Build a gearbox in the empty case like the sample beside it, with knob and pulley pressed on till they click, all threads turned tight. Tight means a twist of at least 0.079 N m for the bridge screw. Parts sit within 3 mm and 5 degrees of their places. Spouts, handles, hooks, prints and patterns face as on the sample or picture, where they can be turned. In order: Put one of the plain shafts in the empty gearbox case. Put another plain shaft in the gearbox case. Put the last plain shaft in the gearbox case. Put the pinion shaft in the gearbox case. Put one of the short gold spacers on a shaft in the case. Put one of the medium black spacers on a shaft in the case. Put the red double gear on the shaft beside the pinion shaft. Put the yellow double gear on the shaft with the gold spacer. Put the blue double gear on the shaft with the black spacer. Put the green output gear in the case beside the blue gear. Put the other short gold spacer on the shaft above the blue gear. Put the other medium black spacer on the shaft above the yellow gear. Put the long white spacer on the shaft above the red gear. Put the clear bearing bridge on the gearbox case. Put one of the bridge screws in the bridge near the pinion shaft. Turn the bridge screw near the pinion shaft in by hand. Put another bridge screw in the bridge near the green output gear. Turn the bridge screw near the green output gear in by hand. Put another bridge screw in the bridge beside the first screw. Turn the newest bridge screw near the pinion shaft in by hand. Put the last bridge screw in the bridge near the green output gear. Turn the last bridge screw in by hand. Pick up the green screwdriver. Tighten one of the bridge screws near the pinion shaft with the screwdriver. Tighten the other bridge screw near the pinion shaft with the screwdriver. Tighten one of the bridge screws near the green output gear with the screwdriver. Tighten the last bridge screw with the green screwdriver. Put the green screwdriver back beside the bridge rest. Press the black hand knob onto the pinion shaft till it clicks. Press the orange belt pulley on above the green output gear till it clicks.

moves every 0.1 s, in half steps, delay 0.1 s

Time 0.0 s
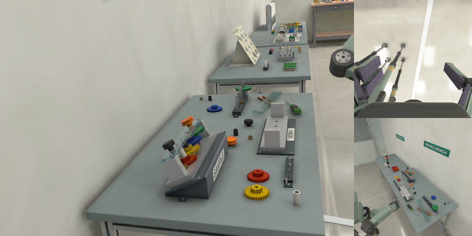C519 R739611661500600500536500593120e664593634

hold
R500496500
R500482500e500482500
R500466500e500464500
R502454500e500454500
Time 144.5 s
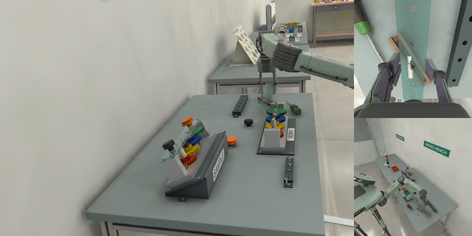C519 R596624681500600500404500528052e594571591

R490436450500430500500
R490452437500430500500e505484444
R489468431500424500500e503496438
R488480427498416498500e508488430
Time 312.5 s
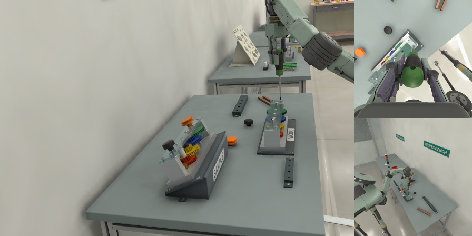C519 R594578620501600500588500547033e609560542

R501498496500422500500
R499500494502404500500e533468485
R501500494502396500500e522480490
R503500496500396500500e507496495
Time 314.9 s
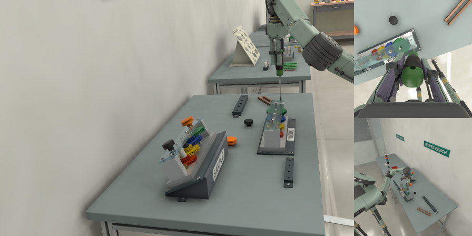C519 R594579619500600500566500575033e608561541

R498506500500504500500
hold
R498504502
R498494502e506488501
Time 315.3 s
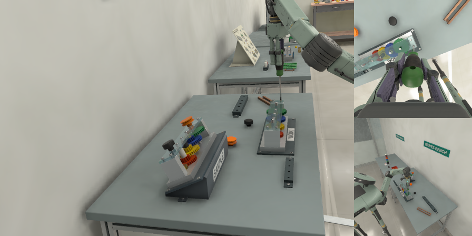C519 R594579619500600500567499574033e608561541

R498486502500496502500e514478500
R498482502500468502500e525466496
R500488502500436502500e534458492
R498498502500420500500
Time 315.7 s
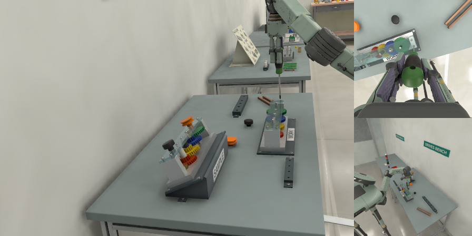C519 R594576620500600500554500584033e611557541

R496500501500416500500e519480495
R496498501502414500500e506494499
R496500501502414500500e502496500
R496500501500414500500e498500502
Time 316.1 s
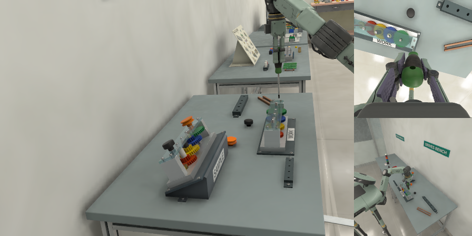C519 R593576620500600500494500600033e615552540

R496500501500414500500e491508505
R496500501500416500500e497502504
R496500501500414500500e497502504
R495498503500414500500e497500504
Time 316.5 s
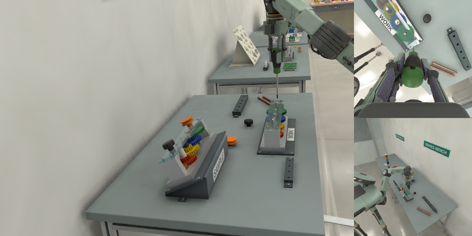C519 R592576620500600500435500576033e615552541

R495500503500414500500e502496502
R496500501500416500500e498500502
R498500502500414502500e500498502
R495500503500412502500e500498502
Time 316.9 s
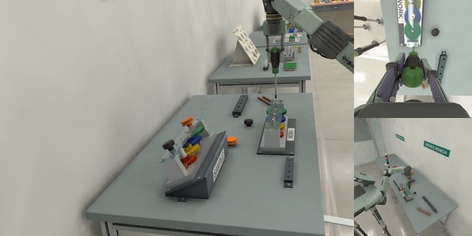C519 R591576621500600500402500522033e614552541

R495500503500414500500e497500504
R496498501502414500500e502498502
R498498502502414500500e500502502
R498498502500414500500e497500504
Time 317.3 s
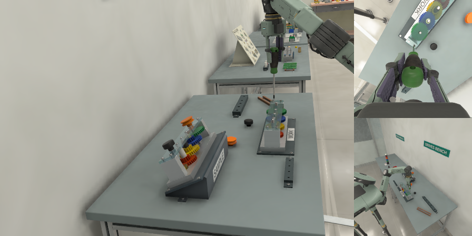C519 R590576621500600500409500459033e614551542

R496500501500420500500e497500504
R496500501500450500500
R500500500500482500500
hold
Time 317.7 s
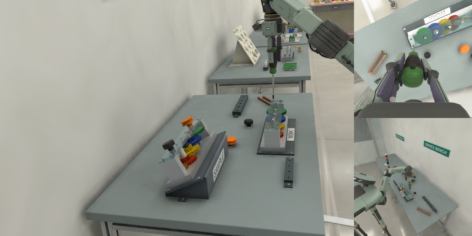C519 R589576622500600500437500422033e614551542

R500500500500500500500
hold
R500508500
R502514500500504500500
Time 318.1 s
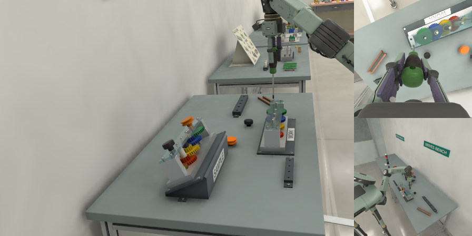C519 R590577622500600500437500422033e614551542

R500510498500528500500
R500506498500556500500
R498506498500582498500
R497504495500602498500e466542508
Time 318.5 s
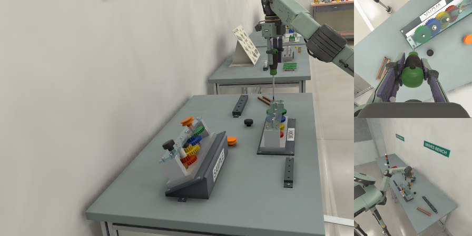C519 R590578621499600500418500443033e612555542

R497504495500610498500e483524503
R497504495500610500500e496508497
R496504497500612500500e500502498
R494504499498614500500e500500500
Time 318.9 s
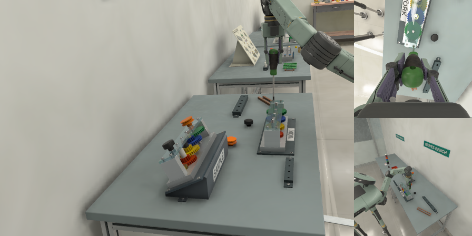C519 R589578620499600501402499520033e608560543

R494504499498614500500e500500502
R494504499498612500500e498502500
R494504501500614500500e498500502
R495504503498612500500e500498502
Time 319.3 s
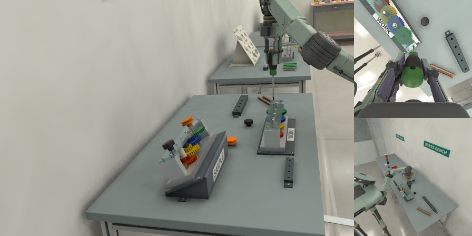C519 R588578620500600501449499586033e608560543

R495504503498612500500e499500504
R495504503500610500500e497502504
R497504504500610500500e497502504
R497504506500612500500e497500504
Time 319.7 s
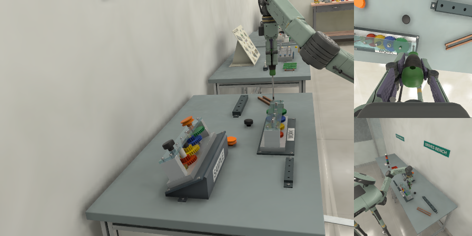C519 R587578621500600501530499596033e607560544

R499504504500594502500e497500504
R499504504500572502500e500500502
R500504502500542502500
hold
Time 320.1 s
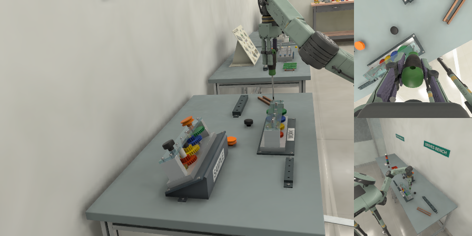C519 R587578622500600500580500561033e607560545

hold
R498498500e504492499
R498492500500496500500e508484499
R500492500500472500500e517476495
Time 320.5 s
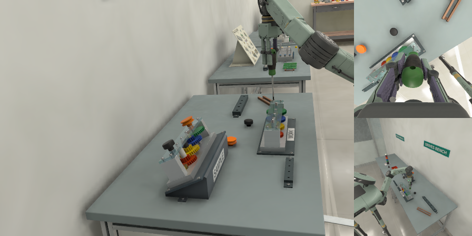C519 R587578622501600500581499559033e607560545

R500496498500442502500
R501498494500414502500
R501498494500398500500e526474490
R503498494500388500500e509492493
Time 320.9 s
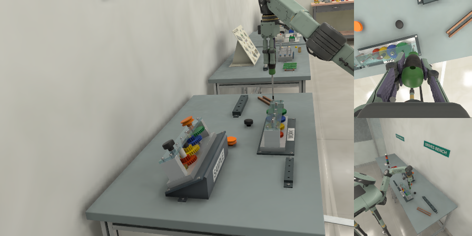C519 R587577621500600500544500590033e612553543

R503500496500386500500e507496495
R503500496500386500500e507496495
R505500497500384500500e503500496
R506500499502388500500e499504496
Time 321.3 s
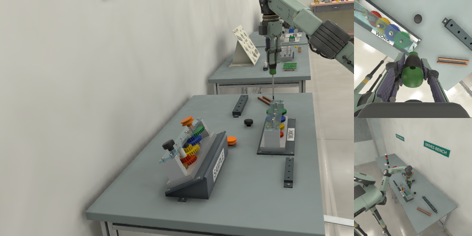C519 R588577620500600500461500592033e614552542

R506500501500386500500e496506497
R504498501500388500500e496504501
R504498503500384500500e504496501
R506500503500388500500e506492499
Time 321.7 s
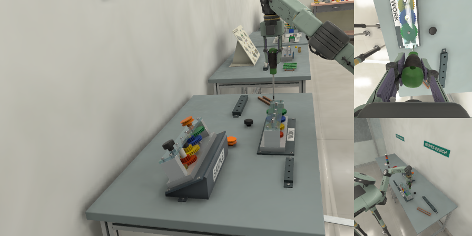C519 R589577620500600500405500532033e614552542

R506500503500384500500e502496500
R503500505500388500500e498502502
R501500504500388500500e495504505
R499500506500384500500e495504505
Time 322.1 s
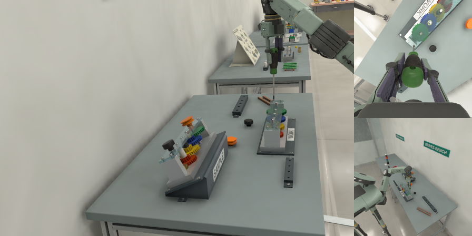C519 R590577621500600500414500449033e614552542

R499500506500384500500e495504505
R499500504500388500500e495502503
R497498504500386502500e497500504
R497498504500384502500e497500504
